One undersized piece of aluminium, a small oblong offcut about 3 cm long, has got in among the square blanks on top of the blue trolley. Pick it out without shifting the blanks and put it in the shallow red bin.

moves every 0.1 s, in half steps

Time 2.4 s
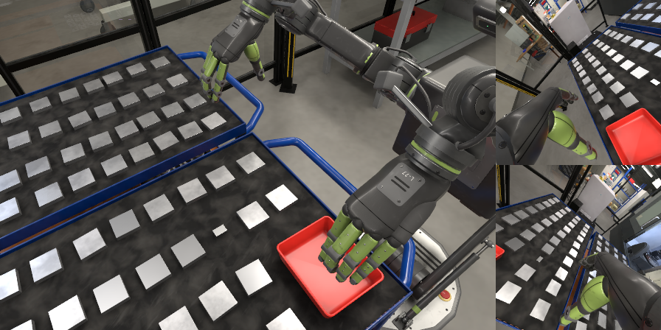C549 R490605398500600500416500445096t515488623i521606624m504606625r487607622l472604602e528601470 L535605308500600500584500555096t515512623i521394624m504394625r487393622l472396602e616590287

R503498499t500501500i500499500m500499500r500499500l500499500 L503498499
R501508491t500512501i500488501m500488500r500488500l500491505
R496526475t500512501i500486501l500492504
R491548457t500514501i500487500m500488500r500489500
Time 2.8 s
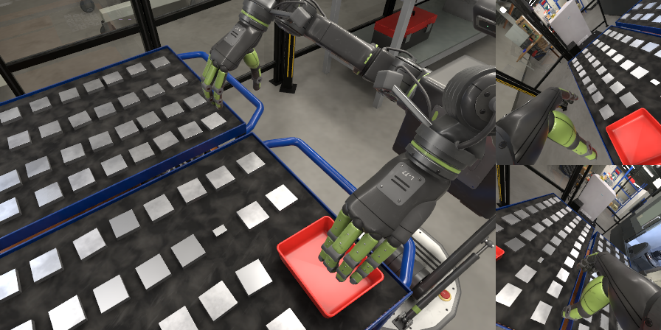C549 R489609394500600500416500445079t515499624i521592625m504595625r487595622l472595607e527602469 L535605308501600500584499555096t515512623i521394624m504394625r487393622l472396602e616590287

R484564444t500511500i500490500m500488500r500489500l501490503
R482572436t500507500i500497500m500498500r500493500l500495502
R482576433t501520499i500490500m500495500r500495500l500496501
R482578433t500506500i500496500m500498500
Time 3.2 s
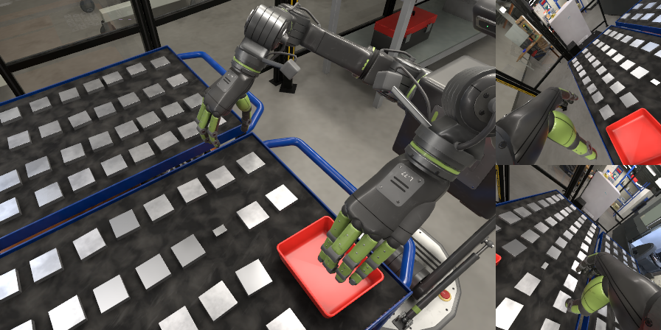C549 R484626379500600501416501445053t515516624i521582625m504587625r488586622l473587610e523606463 L535605308501600500584499555096t515512623i521394624m504394625r487393622l472396602e616590287

R482578433t501517498i500490499m500492499r500498500
R482576433497502501500t500491500i500504500m500498500e481514458
R482578433i500505500
R482578436
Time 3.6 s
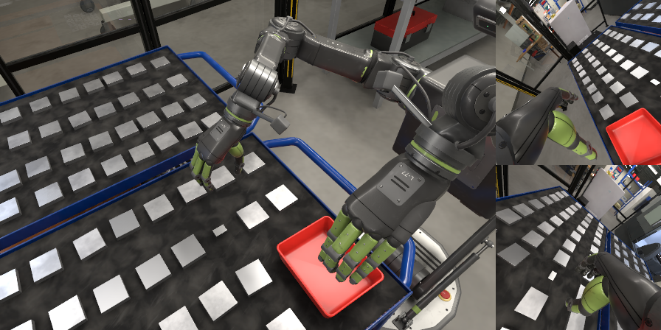C549 R480644365500600500416500446058t515511624i521584625m504584625r488585622l473587610e518610453 L535605308501600500584499555096t515512623i521394624m504394625r487393622l472396602e616590287

R483582439
R487582448500502500500
R490580462
R494568475
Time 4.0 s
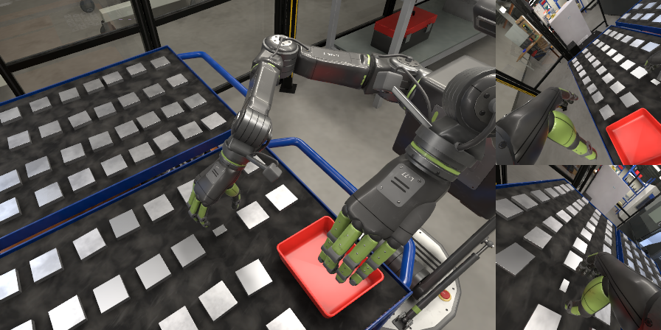C549 R477662354501600501415501447060t515509624i521584625m504584625r488585622l473587610e515616443 L535605308501600500584499555096t515512623i521394624m504394625r487393622l472396602e616590287

R498552487
R500532496
hold
R502500501
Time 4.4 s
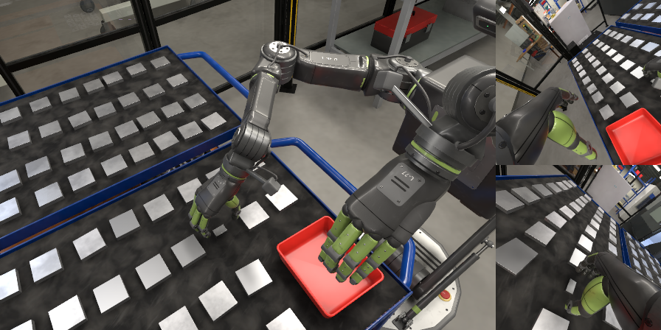C549 R476669353500600500415500447060t515509624i521584625m504584625r488585622l473587610e514620442 L535605308501600500584499555096t515512623i521394624m504394625r487393622l472396602e616590287

R502498501
hold
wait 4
R504494500
hold
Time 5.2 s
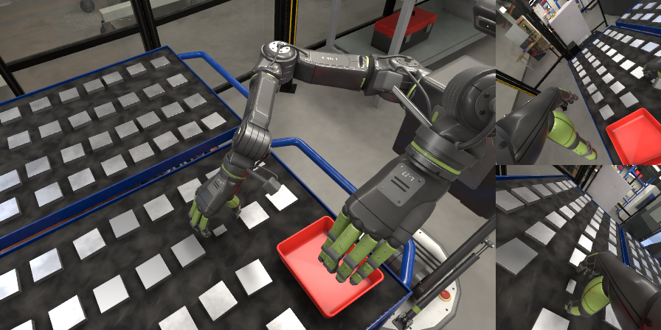C549 R476668353500600500415500447060t515509624i521584625m504584625r488585622l473587610e514620442 L535605308501600500584499555096t515512623i521394624m504394625r487393622l472396602e616590287

hold
hold
R498512499500498500500t500506500i500495500m500495500r500495500l500496500
R495526497500496500500
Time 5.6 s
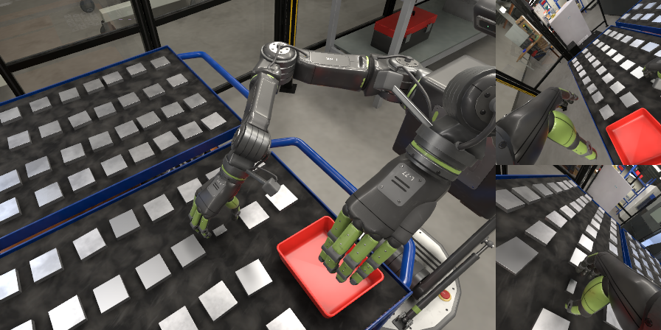C549 R476669353500600500416500446058t515510624i521583625m504583625r488584622l473585610e514621442 L535605308501600500584499555096t515512623i521394624m504394625r487393622l472396602e616590287

R497530498i500495500m500495500r500495500
R498526499t500504500i500495500m500496500r500495500l500497499
R501514498t500509499i500495500m500497499l500496500
R503504499t500502500i500498500m500498500r500498500
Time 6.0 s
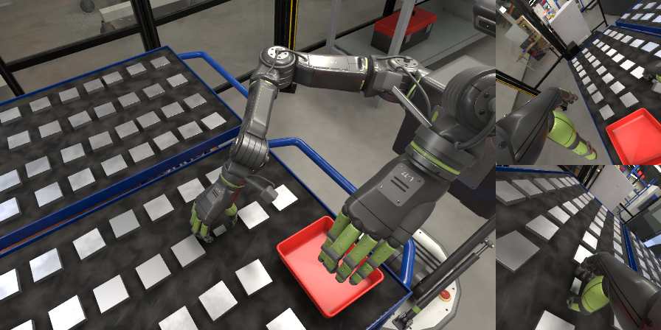C549 R475675352500600500416500445044t516518624i521576625m504577625r488577622l473580609e514623441 L535605308501600500584499555096t515512623i521394624m504394625r487393622l472396602e616590287

Rt500509499i500495500m500496500
Rt499498500i500501500m500499500
Rm500501500
hold
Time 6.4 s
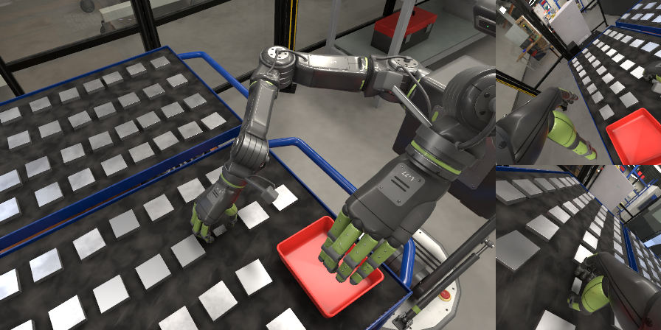C549 R475676352500600500416500445042t515519624i521576625m504576625r488577622l473579610e514623441 L535605308501600500584499555096t515512623i521394624m504394625r487393622l472396602e616590287

Rt500505500i500494500m500494500r500494500l500496500
Rt500511500i500488500m500488500r500488500l500490500
Rt500501500i500497500m500498500r500494500l500494500
Rt501505499i500498499m500499499r500495500l500494500
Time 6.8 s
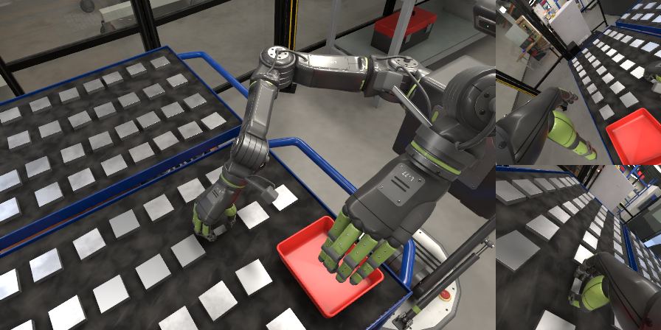C549 R475675352500600500416500445031t515524624i521569625m504570625r488568622l473571610e514623441 L535605308501600500584499555096t515512623i521394624m504394625r487393622l472396602e616590287

Rt501511498i500496499m500498499l500496500
Rt501518496i500491498m500495499r500497500
Rt501515496l500498499
Ri499490498m500494499r500498500l500498500
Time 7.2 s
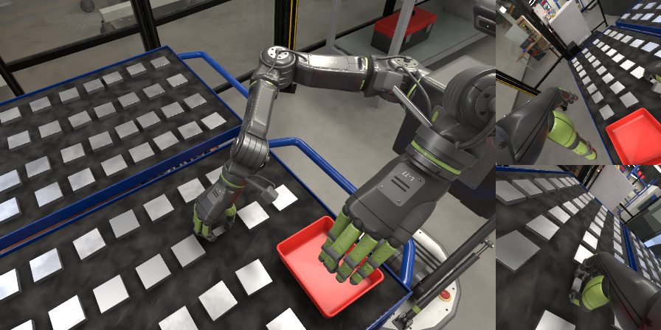C549 R475675353500600500416500445025t515529623i521569625m504569625r488565622l473567609e514623441 L535605308501600500584499555096t515512623i521394624m504394625r487393622l472396602e616590287

hold
Rt501513497l500499500
hold
R503496499
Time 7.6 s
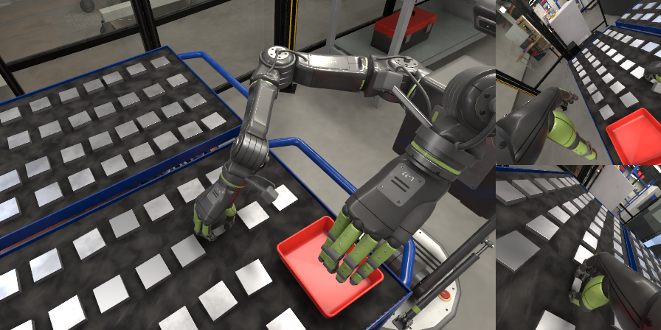C549 R475675352500600500416500445025t515528624i520568625m504568625r488564622l473565609e514623441 L535605308501600500584499555096t515512623i521394624m504394625r487393622l472396602e616590287

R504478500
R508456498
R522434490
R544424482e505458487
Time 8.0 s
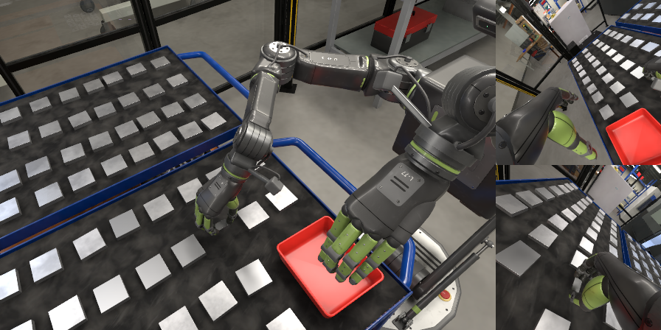C549 R477667352500600500416500445025t515528624i520568625m504568625r488564622l473565609e514620441 L535605308501600500584499555096t515512623i521394624m504394625r487393622l472396602e616590287

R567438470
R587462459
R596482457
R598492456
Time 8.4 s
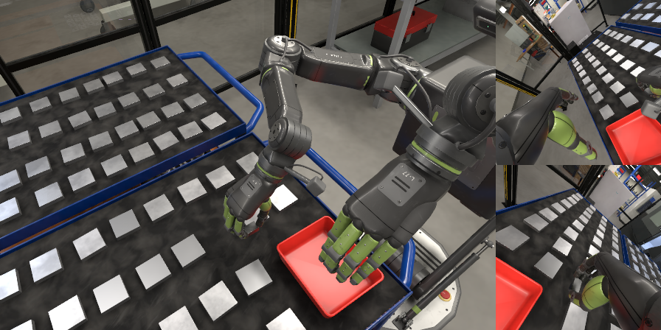C549 R497658343500600500416500445025t515528624i520568625m504568625r488564622l473565609e515613435 L535605308501600500584499555096t515512623i521394624m504394625r487393622l472396602e616590287

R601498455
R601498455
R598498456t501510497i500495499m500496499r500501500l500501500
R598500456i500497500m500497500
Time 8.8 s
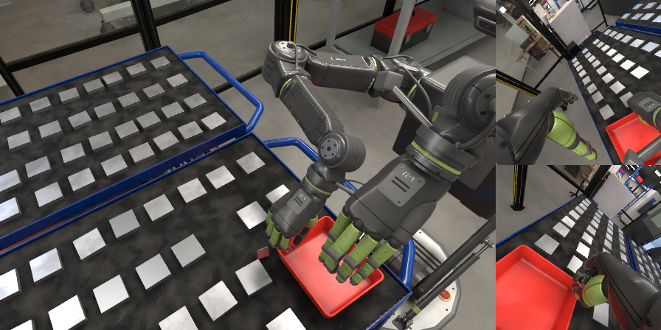C549 R520658333500600500416500445002t516543620i520558623m504562624r488564622l473566609e517610422 L535605308501600500584499555096t515512623i521394624m504394625r487393622l472396602e616590287

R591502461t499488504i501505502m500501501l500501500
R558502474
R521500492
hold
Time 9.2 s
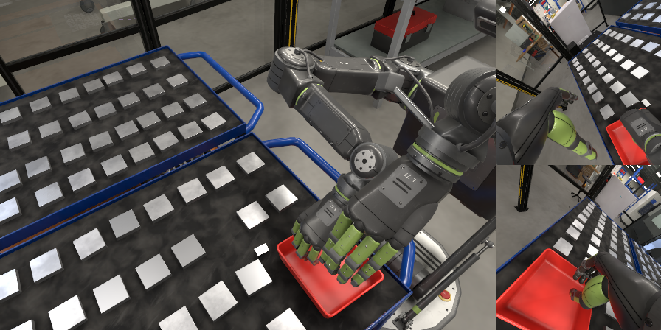C549 R530659328500600500416500445017t515531624i521563625m504564625r488564622l472566609e520608413 L535605307500600500584499555096t515512623i521394624m504394625r487393622l472396602e616590287

hold
hold
R502498501
R492498505t500488500i500512500m500512500r500510500l500512500
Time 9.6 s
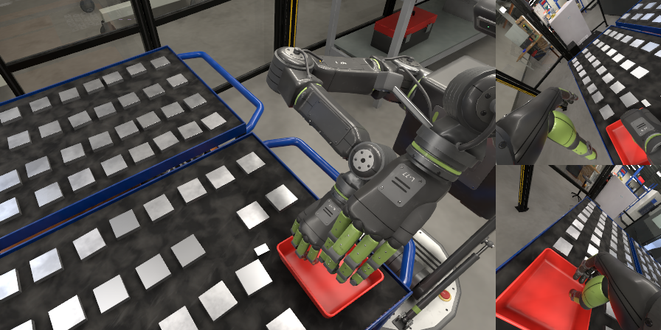C549 R530659328500600500416500445020t515529624i521564625m504564625r488565622l472567609e520608413 L535605308500600500584499555096t515512623i521394624m504394625r487393622l472396602e616590287

R474498512500502500500t500482500i500518500m500516500r500518500l500515500
R450498521500508500500m500515500l501512500
R431496529500514500500l500507500
R420496534500520500500t500497500l500504500
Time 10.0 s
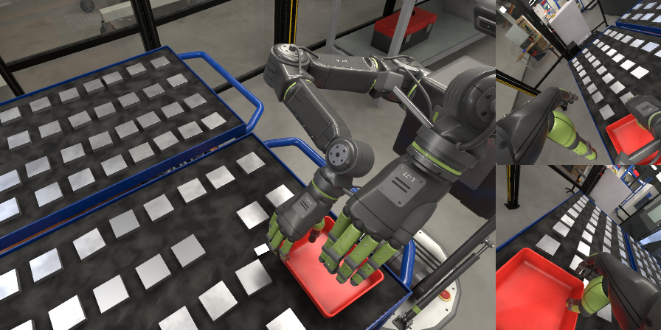C549 R517658333500600500412500452054t515513624i521581625m504581625r488582622l473583609e518609419 L535605308500600500584499555096t515512623i521394624m504394625r487393622l472396602e616590287

R417498534500522500500i500501500
R423508531499518502500
R439524524499510502500
R462536517
